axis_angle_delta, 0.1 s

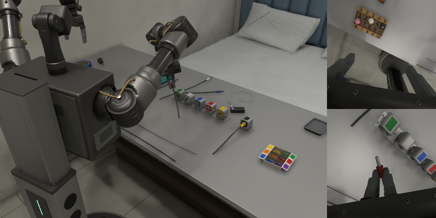R 594 -148 141, 7 -12 -99, 63 -76 14, 10. L 475 338 355, 0 0 -100, 0 -100 0, 110. Base. Camera -586 -794 861, 73 43 -54, 49 -87 -3

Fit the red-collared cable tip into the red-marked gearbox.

right position: -0.4 -2.8 -0.1; rotation: -0.19 -0.12 -0.97 10.3; gripper: 0.0
left position: 0.0 0.0 0.0
base: 0.0 0.0 0.0
